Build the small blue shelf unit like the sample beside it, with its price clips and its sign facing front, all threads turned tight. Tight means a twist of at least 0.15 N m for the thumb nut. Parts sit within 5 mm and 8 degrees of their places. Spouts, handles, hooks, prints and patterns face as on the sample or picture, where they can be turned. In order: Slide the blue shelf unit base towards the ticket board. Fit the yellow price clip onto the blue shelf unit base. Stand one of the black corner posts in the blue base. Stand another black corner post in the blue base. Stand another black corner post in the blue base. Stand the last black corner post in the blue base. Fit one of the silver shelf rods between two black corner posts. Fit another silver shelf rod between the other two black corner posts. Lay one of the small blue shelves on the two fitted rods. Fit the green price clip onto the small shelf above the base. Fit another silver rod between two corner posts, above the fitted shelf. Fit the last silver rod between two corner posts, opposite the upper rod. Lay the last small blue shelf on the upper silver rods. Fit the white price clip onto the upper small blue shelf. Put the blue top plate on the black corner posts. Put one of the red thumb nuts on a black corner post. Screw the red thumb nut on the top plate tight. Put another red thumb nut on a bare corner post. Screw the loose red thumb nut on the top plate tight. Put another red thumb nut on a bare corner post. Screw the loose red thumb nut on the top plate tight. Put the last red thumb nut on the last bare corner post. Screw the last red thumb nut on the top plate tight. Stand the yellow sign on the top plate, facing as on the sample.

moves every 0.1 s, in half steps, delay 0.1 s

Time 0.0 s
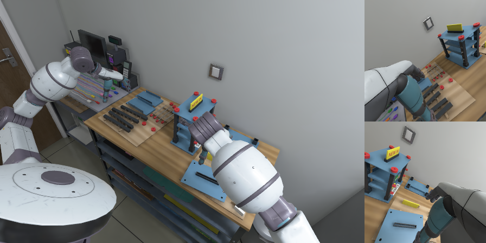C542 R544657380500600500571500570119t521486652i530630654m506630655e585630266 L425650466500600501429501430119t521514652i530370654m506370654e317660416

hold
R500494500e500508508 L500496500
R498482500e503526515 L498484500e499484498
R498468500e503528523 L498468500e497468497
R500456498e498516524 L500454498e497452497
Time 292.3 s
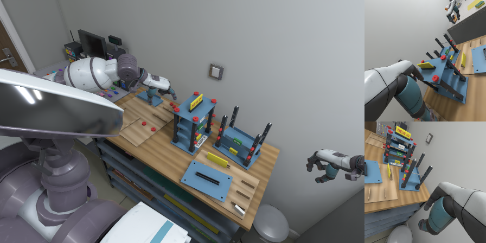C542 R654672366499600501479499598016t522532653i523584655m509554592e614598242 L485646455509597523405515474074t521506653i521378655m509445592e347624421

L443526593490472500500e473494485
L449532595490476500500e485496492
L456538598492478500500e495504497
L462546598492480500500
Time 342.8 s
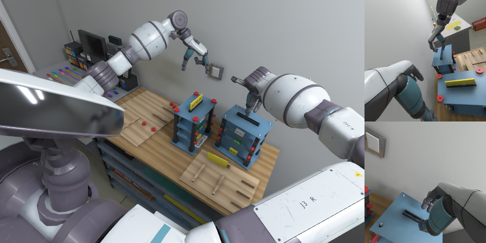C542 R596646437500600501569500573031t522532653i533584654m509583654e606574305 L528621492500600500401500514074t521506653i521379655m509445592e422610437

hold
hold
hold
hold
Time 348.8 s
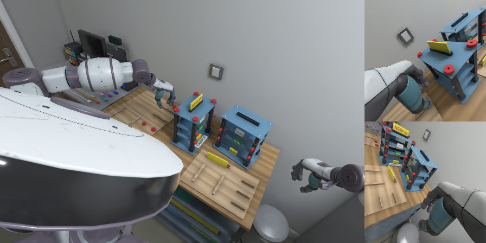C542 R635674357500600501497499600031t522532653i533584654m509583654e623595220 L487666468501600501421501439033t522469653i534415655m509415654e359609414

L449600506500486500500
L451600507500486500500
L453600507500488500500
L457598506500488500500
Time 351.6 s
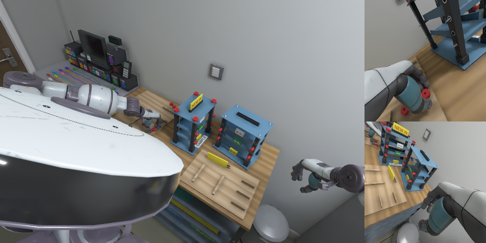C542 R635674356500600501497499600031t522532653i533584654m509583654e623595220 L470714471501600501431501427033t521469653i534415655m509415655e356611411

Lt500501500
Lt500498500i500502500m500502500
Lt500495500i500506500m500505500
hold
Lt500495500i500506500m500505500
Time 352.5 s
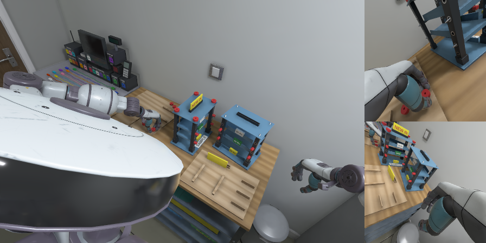C542 R635674356500600501497499600031t522532653i533584654m509583654e623595220 L470714471500600501431501427022t521466654i534424655m509423655e356611411

Lt501489497i499504498m500503498
Lt502483495i499505497m499505497
Lt502483496i499506498
L500496502
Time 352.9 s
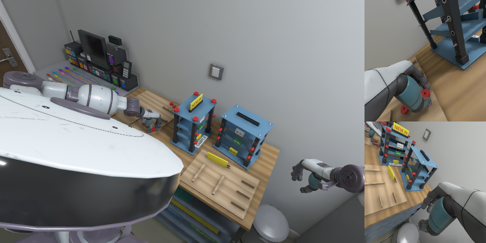C542 R635674356500600501497499600031t522532653i533584654m509583654e623595220 L470715471500600501431501427020t521464653i534425654m509423654e356611411

L500486502i499507498
L502476500t501488497i499507498
L500468500t500491498i499506498m500505498
L500462500
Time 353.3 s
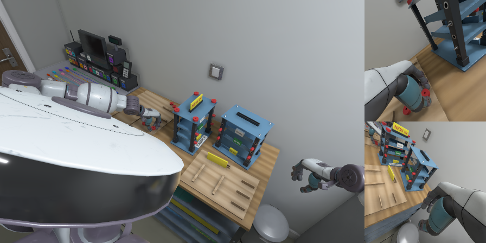C542 R635674357500600501497499600031t522532653i533584654m509583654e623595220 L470711471500600501431501427019t522463653i534424655m508423654e355610410

L500462500
L500476498t501490498i499505499
hold
hold
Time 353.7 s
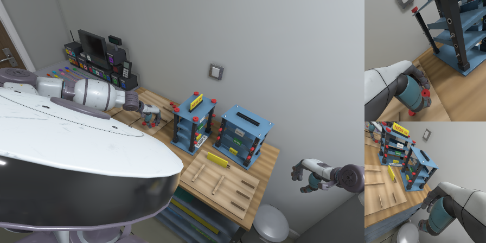C542 R635674356500600501497499600031t522532653i533584654m509583654e623595220 L470705470500600501431501427020t521464653i534425655m509423654e354606409

R500500500
hold
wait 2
L514470501500494500500
L531438499500490500500
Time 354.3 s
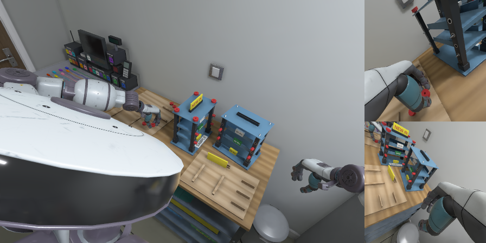C542 R635674356500600501497499600031t522532653i533584654m509583654e623595220 L470705471501600501431501427020t521464653i534425655m509423654e354606409

L546414499500486500500t502488497
L550408496500484500500t502489497
L554404497500482500500
L556406497500482502500t502487497i499506498e533520526
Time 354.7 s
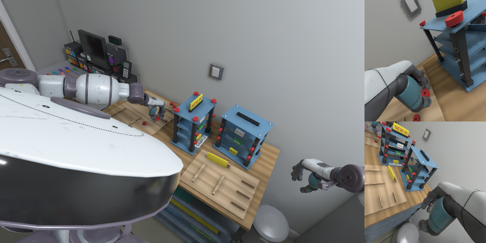C542 R635674356500600501497499600031t522532653i533584654m509583654e623595220 L478689470501600501439502421020t521464653i534425655m509423654e356608411

L558406499500480502500t501486497i498507498m500506498e542528531
L566396499500478500500t501488497e559534539
L569400496500478500500t501486497e570536543
L569414496500478502500t502486496i499508497e580538546
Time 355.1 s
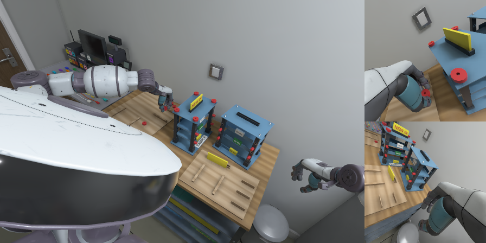C542 R635674356501600501497499600031t522532653i533584654m509583654e623594220 L490668470501600501451501413019t521464653i533424655m509423654e364613417

L573412497500478502500m500507497e593536549
R502496500500500500500 L575414497500476500500e606530548
L577422496500474502500e618526549
R500498502 L581420497501474502500e627514545
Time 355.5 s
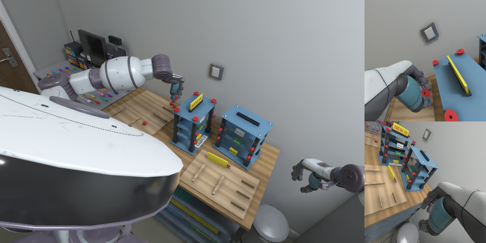C542 R635674356500600500497500600031t522532653i533584654m509583654e623595220 L504650469501600500466500406019t521464653i534425654m509423654e383620427

L587428496501472502500
L592434495502470500500
L596444492501468502500e646488527
L600450493501468502500e639458521
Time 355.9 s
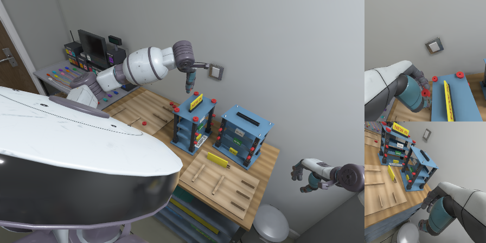C542 R635674356500600500497500600031t522532653i533584654m509583654e623595220 L522634468501600500487500401019t521464653i534425654m509423654e411622435

L606456495502466500500e631428513
L606462495500464500500e622414505
L606474495502464500500e623416494
L608490495502464500500e623422484
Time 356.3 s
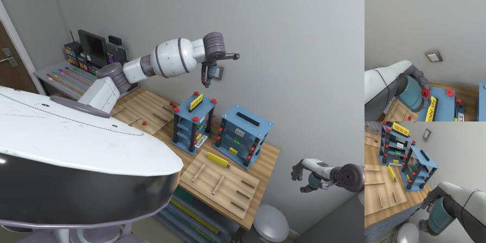C542 R635674357500600500497500600031t522532653i533584654m509583654e623595220 L544624467501600499512499401019t521464653i534425654m509423654e439609438

L608506495502464499500e621434476
L604526496502466499500e620452469
L596554496502468500500e611466465
L585568496500472498500e597468464
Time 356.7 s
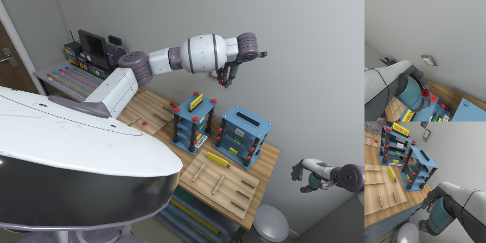C542 R635674356500600500497500600031t522532653i533584654m509583654e623595221 L567625466500600500538500408019t521464653i534425654m509423654e465595433

L577578496500474498500e590472460
L569580496500476498500e588480457
L554578497502482499500e570496463
L537564499502490499500e547512476
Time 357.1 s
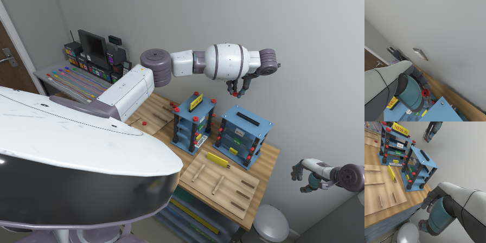C542 R635674356500600500497500600031t522532653i533584654m509583654e623595220 L584641465500600499556499417019t521464653i534425654m509423654e486589424

R500498500 L518538500500496498500
hold
Lt502490498i499504499m499504499
hold
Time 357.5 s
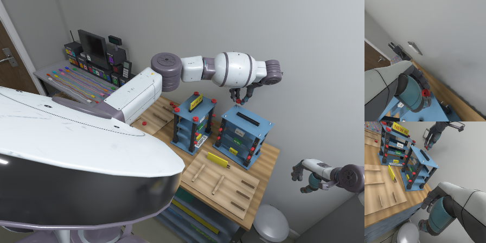C542 R635674356500600500497500600031t522532653i533584654m509583654e623595220 L589650465500600500560500420019t521464653i534425654m509423654e493591421

hold
Li499505498m500505498
hold
hold
